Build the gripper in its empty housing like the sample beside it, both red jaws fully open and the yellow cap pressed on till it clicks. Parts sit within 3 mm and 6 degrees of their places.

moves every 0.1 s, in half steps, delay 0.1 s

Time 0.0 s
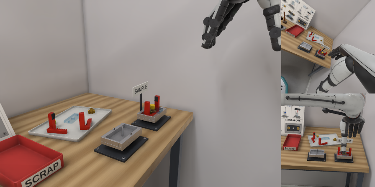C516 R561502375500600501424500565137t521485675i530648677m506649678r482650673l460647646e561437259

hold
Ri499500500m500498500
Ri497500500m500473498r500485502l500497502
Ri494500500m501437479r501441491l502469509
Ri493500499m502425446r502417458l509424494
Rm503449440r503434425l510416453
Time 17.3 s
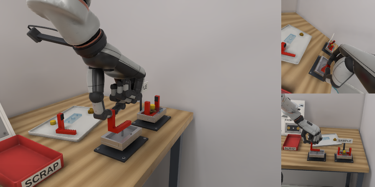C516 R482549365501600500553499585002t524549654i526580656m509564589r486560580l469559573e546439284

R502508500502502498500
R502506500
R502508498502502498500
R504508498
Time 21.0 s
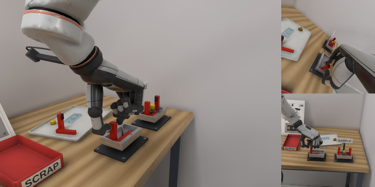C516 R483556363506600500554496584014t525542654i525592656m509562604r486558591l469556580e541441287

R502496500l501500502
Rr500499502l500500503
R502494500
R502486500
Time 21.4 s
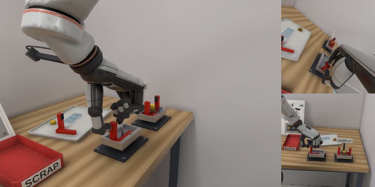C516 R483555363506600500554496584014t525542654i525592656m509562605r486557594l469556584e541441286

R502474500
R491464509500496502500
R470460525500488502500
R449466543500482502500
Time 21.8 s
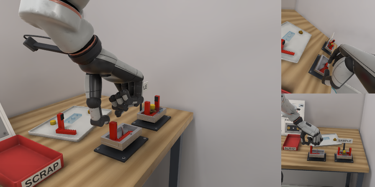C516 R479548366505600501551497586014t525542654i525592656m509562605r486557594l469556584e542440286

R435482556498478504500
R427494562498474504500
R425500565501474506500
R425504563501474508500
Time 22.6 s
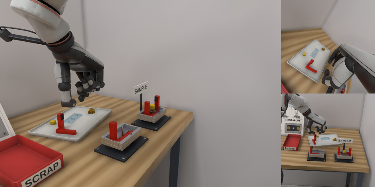C516 R450549390501600499520501598014t525542654i525592656m509562605r486557594l469556584e526450300

R487520511502496504500
R496516504
hold
hold
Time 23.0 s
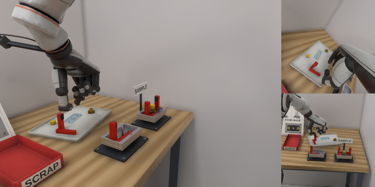C516 R448552392500600499518501598014t525542654i525592656m509562605r486557594l469556584e524451302

R502498500
hold
hold
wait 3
R490502501
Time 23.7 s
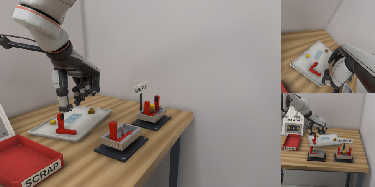C516 R448552392500600500518500598014t525542654i525592656m509562605r486557594l469556584e525451301

R474508504
R460514507
R453518508
R460526505
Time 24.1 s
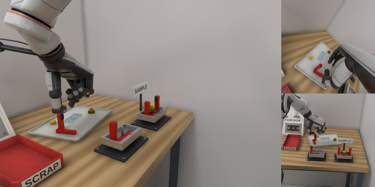C516 R439556393500600499519501598014t525542654i525592656m509562605r486557594l469556584e518457305

R474532502
R488528503
R496516502
R502506500
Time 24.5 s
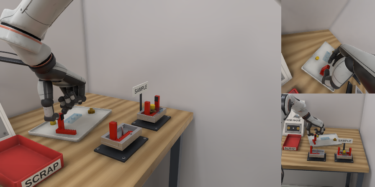C516 R435561394500600500518500598014t525542654i525592656m509562605r486557594l469556584e514461306

R504502498
hold
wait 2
Rt500505501i500496501
hold
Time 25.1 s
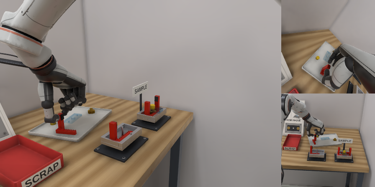C516 R435562394500600500518500598014t525542654i525592656m509562605r486557594l469556584e514460306

Rt500504500i500495500
Rt499502500i500495500
Rt499502500i500495500
Rt500502500i501495500
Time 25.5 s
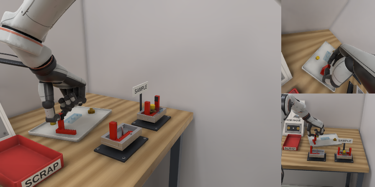C516 R435562394500600500518500598005t524547655i525585657m509562605r486557594l469556584e514460306

Rt500503500i501495500
Rt500499499i500499499
Rt500503498i500496498m500500499r500501498l501500499
Rt501508496i501493496m500499495r500500496l501501496
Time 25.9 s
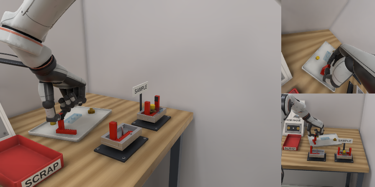C516 R435562394500600500518500598004t524547655i526582657m509562605r486557594l469556584e514460306

Rt502511495i502490495r500500496
Rm500500495r500500496l501501496
Rt502511496i502490495m500500495r500500496l501501497
Rt501511496m500500496r500500496l500501497
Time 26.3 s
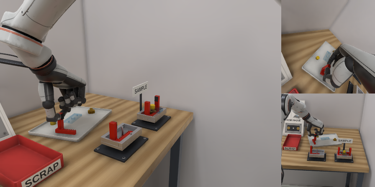C516 R436562394500600500518500598001t524549654i526581656m509561599r486557589l470557579e514460306

Rm500500496r500501496l500501497
Rm500500496r500501496l500501497
Rm500500496r499501496l500501497
R502490500500502500500m500501496r499501496l500501497
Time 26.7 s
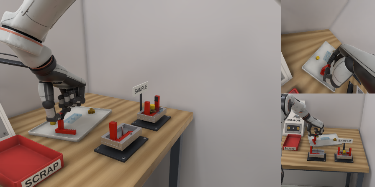C516 R435562394500600500518500598001t524550654i526581656m509561593r486558583l470558575e514460306

R502476500500504500500
R516462497500516500500m500502498r500502498
R537456491500534500500
R553460485500548500500
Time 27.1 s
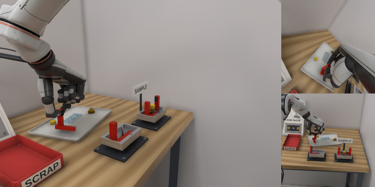C516 R438557393500600500528500596002t524550654i526581656m509563590r486559580l469559573e515459305

R557470483500556498500r499502499
R557480485500558496500
R557484485500558496500
R555486485500558496500
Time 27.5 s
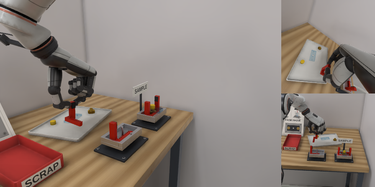C516 R450551390499600501564500577002t524550654i526581656m509564589r485561579l469559573e516459305

R555488485498558496500
R553490487498556498500
R553490487498556498500
R553490485498558496500
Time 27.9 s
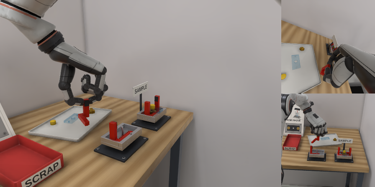C516 R461548387498600501591501542002t524550654i526581656m509564589r485561579l469559573e515461309

R553492485498558496500
R555494485498558498500
R557494485498558498500
R561494485498558498500
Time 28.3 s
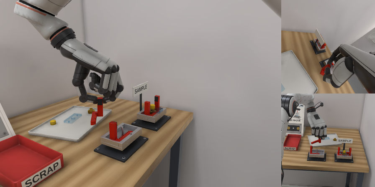C516 R473546384499600501600501499002t524550654i526581656m509564589r485561579l469559573e517462313

R565496482498556498500
R567500482498552498500
R561504483498546498500
R547510486498532498500
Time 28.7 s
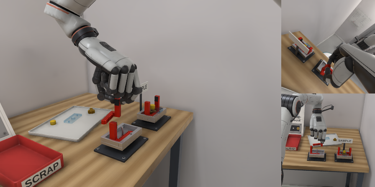C516 R486546381499600501591501460002t524550654i526581656m509564589r485561579l469559573e524459316

R531518491498516498500
R514516495
R506508497
hold
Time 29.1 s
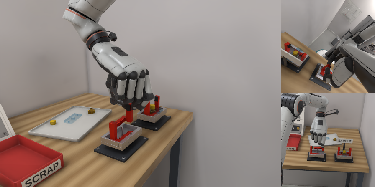C516 R491550379500600500586500450002t524550654i526581656m509564589r485561579l469559573e526459317

hold
hold
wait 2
R502500500498500498500
R504504500492500495500
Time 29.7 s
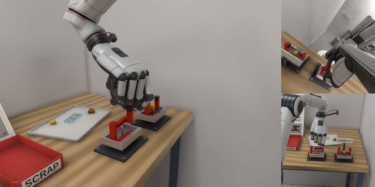C516 R491550379500600500586500450002t524550654i526581656m509564589r485561579l469559573e525459317

R504506500489500491500
R504508500489500489500
R502510498491500491500
R502510498494500495500
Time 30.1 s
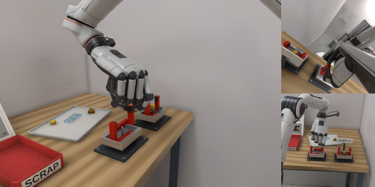C516 R492551379507599492586490450002t524550654i526581656m509564589r485561579l469559573e522465321

R502510498
R502508498
R504510498
R502510498
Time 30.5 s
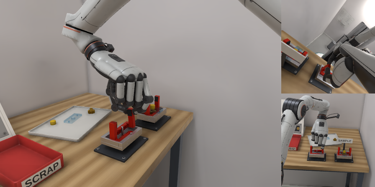C516 R492553379509599490586488450002t524549654i526581656m509564589r485561579l469559573e521466322

R502506498
hold
R502498498500500500500
hold
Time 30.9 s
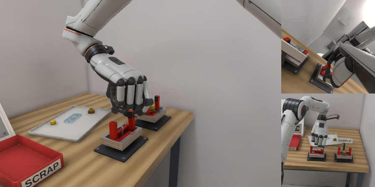C516 R492555379509599490586488450002t525549654i526581656m509564589r485561579l469559573e521467323

hold
R506500503502502502500
R508502505502504502500
R505500506502504502500
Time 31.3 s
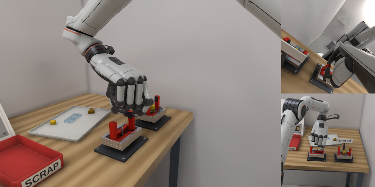C516 R493555379508599491585488449002t524549654i526581656m509564589r485561579l469559573e521466323

R496500504
R496502502500500500500
R496508500498500498500t503510496i502489494
hold
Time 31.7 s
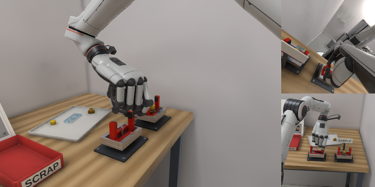C516 R492556380508599491584489448002t524550654i526581656m509564589r485561579l469559573e520468324

hold
hold
R502498500
hold
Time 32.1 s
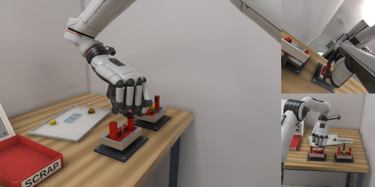C516 R492556380508599491584488448002t524550654i526581656m509564589r485561579l469559573e520468324

hold
R502500498
R502498498
hold
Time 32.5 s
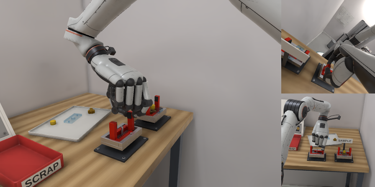C516 R492556380508599490584488448002t525550654i526581656m509564589r485561579l469559573e520468324

R502498500
hold
R502500500t501507497i501492496
R502502498t500502499i500498499r501500500l499500500
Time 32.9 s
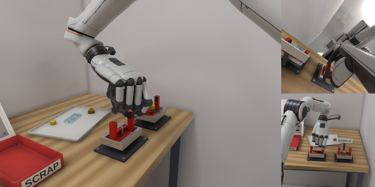C516 R492556380508599490584488448002t525550654i526581656m509564589r485561579l469559573e520468324

R502504498t500499500i500501500
Rt500498500i500501500
Rt500498500i500501499
Rt500497500i500502500r499500500l501500500
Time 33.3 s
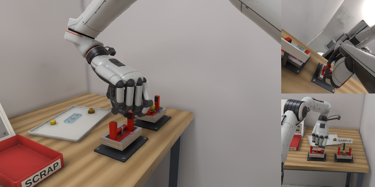C516 R492556380508599490584488448005t524548654i525583657m509564589r486561579l468559572e520468324

Rt500494500i499507500m500499503r499499502l501500502
Rt500493500i499509500m500499508r499499505l502496504
Rm500498510r500498505l501498504
Rt500498501m499499510r500498509l501498507
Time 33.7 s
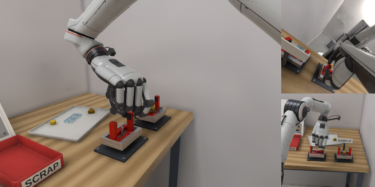C516 R492556380508599490584488448015t524541654i525591656m509562595r485560583l469557576e520468324

Rm499500507l501499506
Rr500499507l501499505
Rm500500502r500500503
Rr500499502l501500502
